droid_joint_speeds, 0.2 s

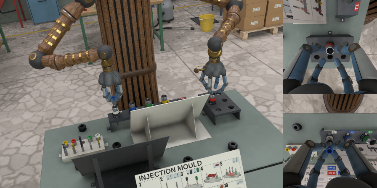R joints 73 54 -114 136 49 -100 22, 417 -200 1031, 0 1 -100, 71 71 1, 19, tips 0 -20 177, 19 0 177, 0 18 176, -20 0 177. L joints 81 71 -116 121 60 -79 91, 485 381 994, 0 0 -100, -71 -70 0, 50, tips 0 35 179, 34 0 179, 0 -35 179, -34 0 179. Torso joints 559. Base. Camera 1788 -273 1884, -84 14 -53, 23 97 -10

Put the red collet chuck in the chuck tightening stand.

[0.00, 0.00, 0.00, 0.00, 0.00, 0.00, 0.00, 0.98, 0.000, 0.000, 0.000, 0.000, 0.000, 0.000, 0.000, 0.000, 0.000, 0.000, 0.000, 0.000, 0.00, 0.00, 0.00, 0.00, 0.00, 0.00, 0.01, 0.74, 0.000, 0.000, 0.000, 0.000, 0.000, 0.000, 0.000, 0.000, 0.000, 0.000, 0.000, 0.000, 0.000, 0.000, 0.000, 0.00]
